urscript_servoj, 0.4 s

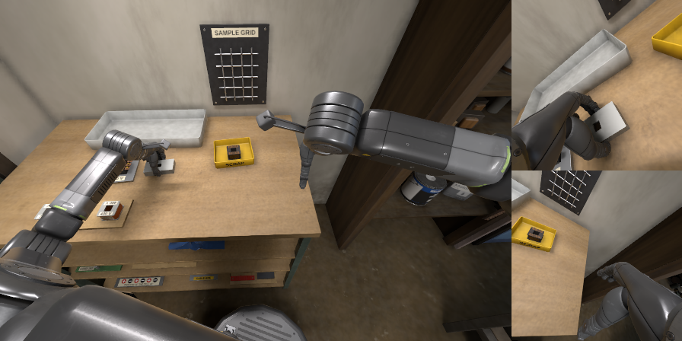R joints 89 18 -82 112 -126 98 -92, 437 10 220, 0 0 -100, 100 0 0, 96, tips 15 -12 123, 21 106 124, 4 106 125, -13 107 122, -28 104 102. L joints 11 50 0 88 34 -65 27, 471 529 18, 0 0 -100, -90 -43 0, 58, tips 15 -9 124, 24 -80 125, 6 -85 125, -10 -41 66, -21 -39 60. Torso joints 351. Base. Camera 71 26 591, 63 20 -75, 30 -95 0
servoj([1.5498, 0.3198, -1.4304, 1.9515, -2.1989, 1.7129, -1.6017]) # right
rq_move(0) # right
set_thumb([0.015, -0.012, 0.123]) # right
set_index([0.021, 0.106, 0.124]) # right
set_middle([0.004, 0.106, 0.125]) # right
set_ring([-0.013, 0.107, 0.122]) # right
set_little([-0.028, 0.104, 0.102]) # right
servoj([0.1859, 0.8806, -0.0074, 1.5440, 0.5990, -1.1401, 0.4673]) # left
rq_move(100) # left
set_thumb([0.015, -0.009, 0.124]) # left
set_index([0.024, -0.080, 0.125]) # left
set_middle([0.006, -0.085, 0.125]) # left
set_ring([-0.010, -0.041, 0.066]) # left
set_little([-0.021, -0.039, 0.060]) # left
set_torso([0.351])
set_base([0.000, 0.000, 0.0000])

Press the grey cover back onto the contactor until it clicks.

servoj([0.1903, 0.8867, -0.0043, 1.5494, 0.6057, -1.1502, 0.4669]) # left
rq_move(160) # left
set_thumb([0.018, -0.042, 0.118]) # left
set_index([0.023, -0.062, 0.122]) # left
set_middle([0.006, -0.069, 0.122]) # left
set_ring([-0.010, -0.041, 0.063]) # left
set_little([-0.021, -0.039, 0.058]) # left
set_base([0.000, 0.000, -0.0001])
